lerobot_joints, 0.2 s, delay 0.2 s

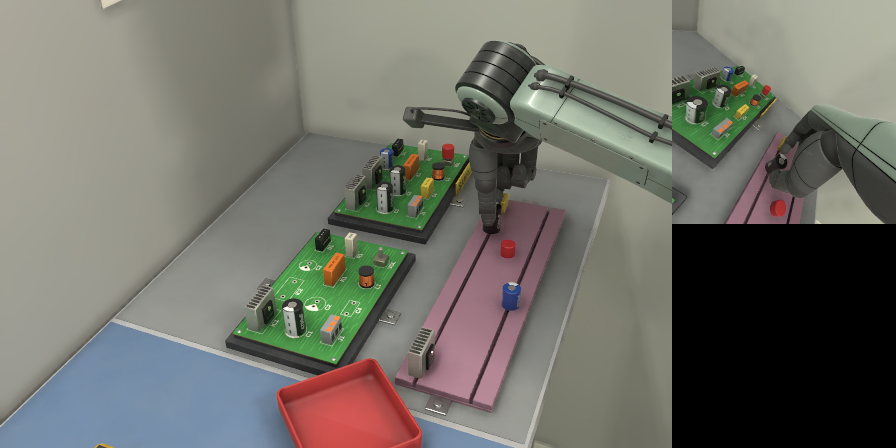R joints 10 -3 105 -35 -90 70, 465 -182 56, 0 0 -100, 11 -99 0, 19, tips 19 30 149, 20 83 150, 8 52 90, -14 48 80. Torso joints 729. Base. Camera 217 639 603, 43 -71 -56, -87 -48 -7
{"j1.pos": 10.2, "j2.pos": -3.0, "j3.pos": 104.7, "j4.pos": -35.0, "j5.pos": -89.8, "j6.pos": 69.9, "grip.pos": 16, "thumb_x.pos": 19.1, "thumb_y.pos": 29.8, "thumb_z.pos": 148.6, "index_x.pos": 20.0, "index_y.pos": 82.6, "index_z.pos": 150.1, "middle_x.pos": 7.8, "middle_y.pos": 52.4, "middle_z.pos": 89.5, "ring_x.pos": -13.6, "ring_y.pos": 48.1, "ring_z.pos": 79.7, "t1.pos": 729.5, "forward.pos": 0.0, "left.pos": 0.0, "turn_left.pos": 0.0}

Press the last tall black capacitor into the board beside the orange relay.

{"j1.pos": 10.2, "j2.pos": -3.1, "j3.pos": 104.4, "j4.pos": -35.0, "j5.pos": -89.4, "j6.pos": 70.1, "grip.pos": 11, "thumb_x.pos": 19.2, "thumb_y.pos": 35.8, "thumb_z.pos": 148.6, "index_x.pos": 20.0, "index_y.pos": 77.6, "index_z.pos": 150.1, "middle_x.pos": 7.4, "middle_y.pos": 52.5, "middle_z.pos": 89.2, "ring_x.pos": -13.6, "ring_y.pos": 48.1, "ring_z.pos": 79.8, "t1.pos": 729.5, "forward.pos": 0.0, "left.pos": 0.0, "turn_left.pos": 0.0}
